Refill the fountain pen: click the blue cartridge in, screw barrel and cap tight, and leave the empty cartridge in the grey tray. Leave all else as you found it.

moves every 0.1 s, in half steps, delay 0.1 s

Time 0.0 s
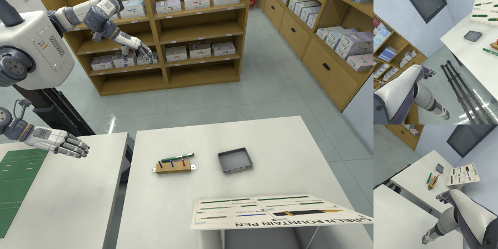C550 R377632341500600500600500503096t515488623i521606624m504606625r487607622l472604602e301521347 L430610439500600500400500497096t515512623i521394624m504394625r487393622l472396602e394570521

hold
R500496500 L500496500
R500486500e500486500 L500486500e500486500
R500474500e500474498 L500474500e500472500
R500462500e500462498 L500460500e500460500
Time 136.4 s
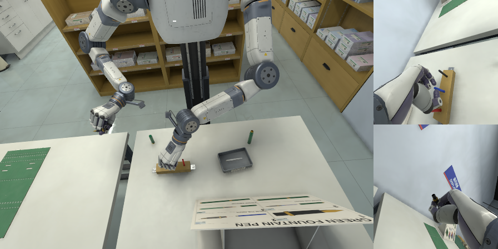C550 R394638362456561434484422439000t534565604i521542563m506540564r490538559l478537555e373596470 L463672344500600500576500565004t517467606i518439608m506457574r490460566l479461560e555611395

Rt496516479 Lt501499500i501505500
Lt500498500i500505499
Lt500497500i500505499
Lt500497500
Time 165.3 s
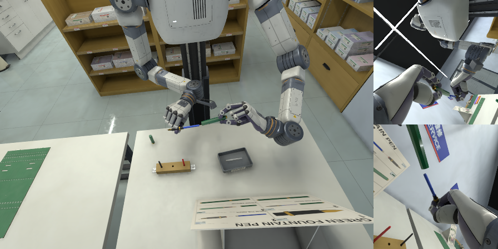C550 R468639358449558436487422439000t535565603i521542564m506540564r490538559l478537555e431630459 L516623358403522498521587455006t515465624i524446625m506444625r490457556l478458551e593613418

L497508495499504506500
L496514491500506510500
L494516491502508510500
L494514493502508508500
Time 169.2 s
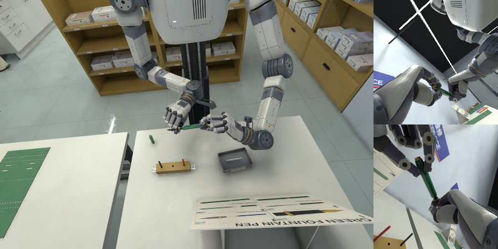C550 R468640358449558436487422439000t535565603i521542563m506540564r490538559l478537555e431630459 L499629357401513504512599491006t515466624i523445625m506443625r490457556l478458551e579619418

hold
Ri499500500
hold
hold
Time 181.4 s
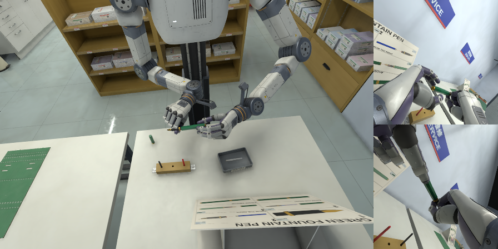C550 R468640358449558436487422439000t535564604i520542563m506540564r490538559l478537555e431630459 L497630357401514503506523597029t515475624i524431625m506431625r490460566l478461559e601613435

L500500500500500500500m500501500
Ri500500501 Lt500496500i500504500m500505500
L500502500
Rt495516480 Lt500496500i500504500m500505500
Lt500497500i500504500m500505500
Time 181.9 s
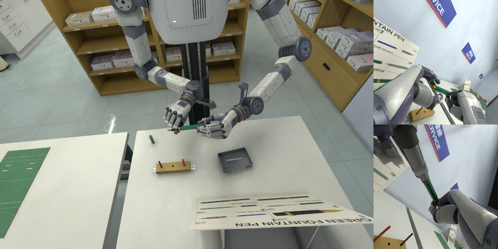C550 R468640358449558436487422439000t535564604i521542563m506540564r490538559l478537555e431630459 L497631357401514502506522597023t515472624i524434625m506435625r490460566l478461559e601613435

Lt500497500i500504500m500505500
Lt500497500i500504500m500505500
Lt500497500i500504500m500505500
Lt500497500i500504500m500505500
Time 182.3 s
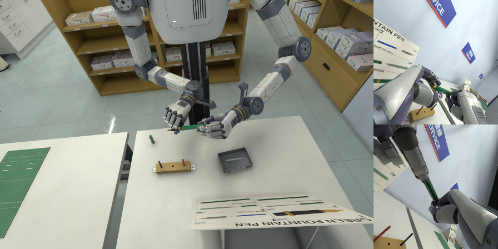C550 R468640358449558436487422439000t535565604i521542563m506540564r490538559l478537555e431630459 L496631357401514502506523597014t515469624i524439625m506441625r490460566l478461559e601613435

Lt500496500i500505500m500505500
L500500500492502500500t500501500i500505500m500505500
Ri499500500 L500500500453506501500t501494498i499502499m500502498
L500500500412512503500t501487496i498504498m500504497r500500497l501500498
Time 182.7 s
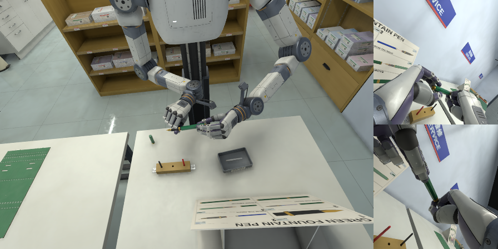C550 R468640358449558436487422439000t535565604i521542564m506540564r490538559l478537555e431630459 L497631357401514503506525597009t515468625i524443626m506446626r490460566l478461559e600613435

L498502500389514502500t502481494i498505497m500505496
L500500498385514503500t501484495i498507497r500500497l501500497
L500500500385514503500t500485495i499509497m500507497r500500497
L500500500385516503500r500500497l500500498
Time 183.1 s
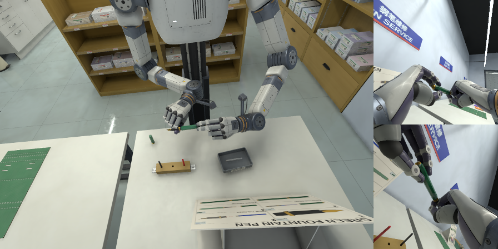C550 R468639358449558436487422439000t535565604i521542563m506540564r490538559l478537555e431630459 L496631357401514501513582556006t516465624i524442625m506446625r490460563l479461557e587621432

Rt495516479 L500500500387516503500r500500497l500500498
L500500500387516503500
L500500500385516503500t499485495m499508496r500499497l500499498
L500500500387516503500
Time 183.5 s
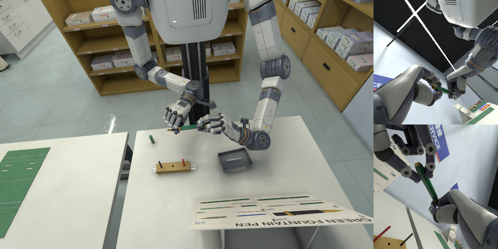C550 R468640358449558436487422439000t535565604i520542563m506540564r490538559l478537555e431630459 L496631357401512500512596476006t516465624i525443625m507446625r490460560l479461554e577620416

L500498498387516501500
L500498498387516501500r500499498l500499498
L500498500387516501500
Ri500501501 L500500500387514501500
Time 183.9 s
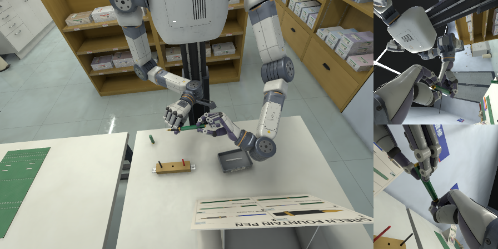C550 R468640358449558436487422439000t535565604i520542563m506540564r490538559l478537555e431630459 L496631357401510501504547412006t516465624i525443625m506446625r490459558l478459552e574613403

L502500500385514503500r499499499l500499499e533486500
L502500500385516503500
L500500500385514501500
Ri499500501 L500500500385514501500
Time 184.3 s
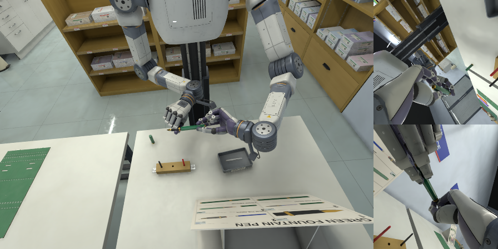C550 R468640358449558436487422439000t535565604i521542563m506540564r490538559l478537555e431630459 L496631357401510503494467406006t516465624i525443625m506446625r490458556l478458551e581610402

L502500500385514503500
L502498500387514503500
L500498500387514503500
L500500500387514503500e539510569
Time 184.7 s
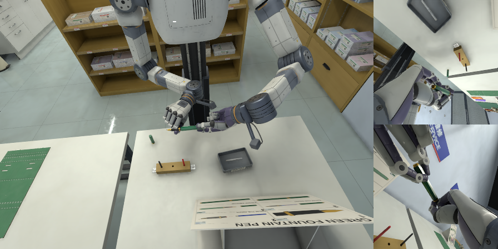C550 R468640358449558436487422439000t535565604i520542564m506540564r490538559l478537555e431630459 L496631357401511504488408462006t516465624i525443625m506446625r490458556l478458551e592609410

Rt496516478 L500500500387514503500
L500498500394512503500
L500498502431506502500
hold
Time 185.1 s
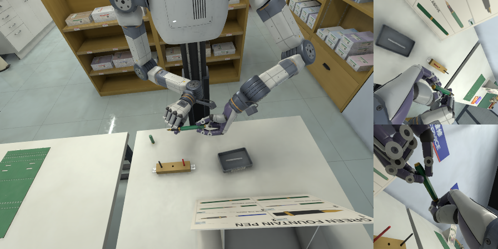C550 R468639358449558436487422439000t535565604i520542564m506540564r490538559l478537555e431630459 L496630357401513506490410542006t516465624i525443625m506446625r490458556l478458551e599611424

Ri500500501
hold
hold
hold
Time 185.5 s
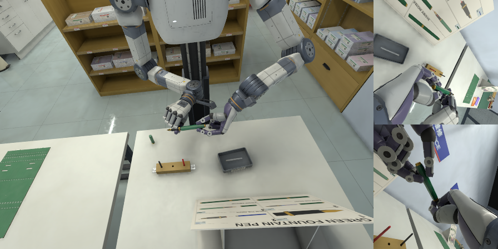C550 R468640358449558436487422439000t535565604i521542564m506540564r490538559l478537555e431630459 L496630357401513504491415552006t516465624i525443625m506446625r490458556l478458551e600611427

hold
Lt499492498i499504499m500504499
Lt501500500i500501500m500501500
Ri499499500 Lt500502500i500498500m500498500
L500500500506500501500t500504500i500496500m500495500
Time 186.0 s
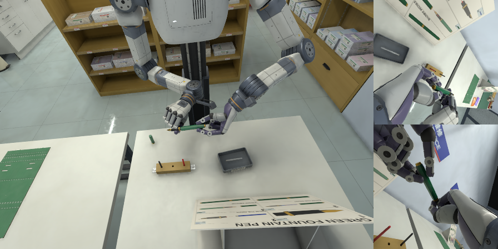C550 R468640358449558436487422439000t535565604i521542564m506540564r490538559l478537555e431630459 L496630357401513504491415551008t516467624i525442626m506446626r490458556l478458551e600611427

L500500500545494499500t499509500i500489500m500485500r500501502l500501501
L500500500588488497500t499510500i499490500m500485500r500502506l501503503
L500500498610486496500t499504500m500491500r500501505l500501504
Rt495516478 L500500498616486494500i499498500m500498500l501501503
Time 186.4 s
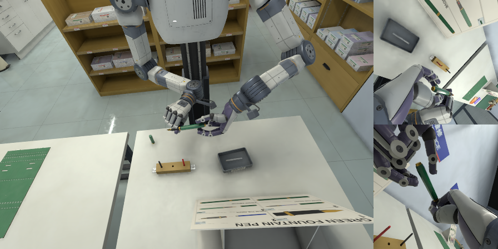C550 R468639358449558436487422439000t535565604i520541564m506540564r490538559l478537555e431630459 L496631357401512504488401512030t515476624i524432626m506431625r490460560l478460553e598610421

Ri500501500 L500498500616486494500m500501500r500500502l501501505
L500496502615484497500r500500502
L500498502615484497500r500500502l500500504e448504457
L500498500615486497500r500500502l500500502
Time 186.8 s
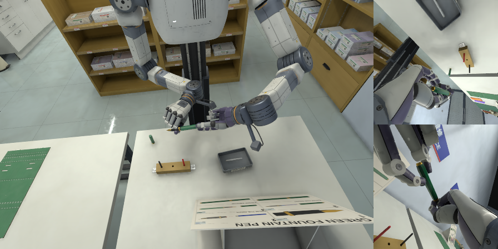C550 R468640358449558436487422439000t535565604i521542563m506540564r490538559l478537555e431630459 L496630357401512502489426434029t515475624i524431626m506431625r490459563l479461558e589609407

L500498498615486497500r500500502
L500500498612486495500r500500502
L500500500614484495500
L500500500615484497500
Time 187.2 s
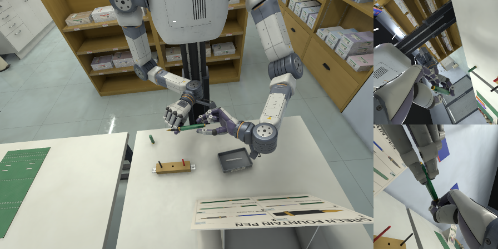C550 R468640358449558436487422439000t535565604i521542563m506540564r490538559l478537555e431630459 L496630356401514502498499400029t515475624i524431626m506431625r490460565l479461560e579610401

L500502500613484497500
L500502500610484496500
L500500500612484495500
L500500500615482497500e506536568
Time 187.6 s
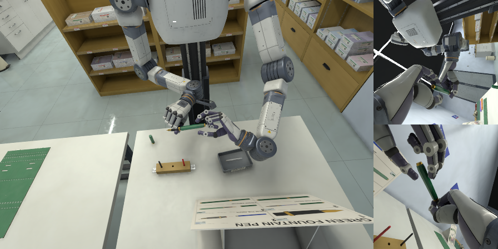C550 R468640358449558436487422439000t535565604i521542563m506540564r490538559l478537555e431630459 L496630356401515503509573432029t515475624i524431626m506431625r490459566l479461560e574614404

Rt494515478i499499501 L500500502613482497500
L500502502615484497500
L502500501613484497500
Ri499500500 L502500501612482495500
